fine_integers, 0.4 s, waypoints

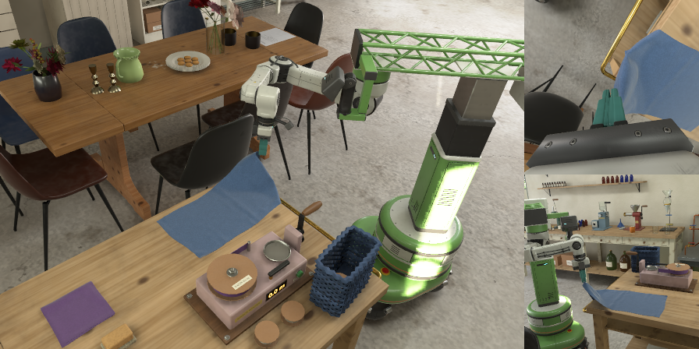R 719 205 984, 3 6 -100, 6 100 6, 2. Camera 712 1565 1966, 0 -78 -63, -100 -5 5
71860,20491,98418,882,31069,973,207

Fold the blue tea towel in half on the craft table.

71779,24936,101397,5175,30015,2221,387
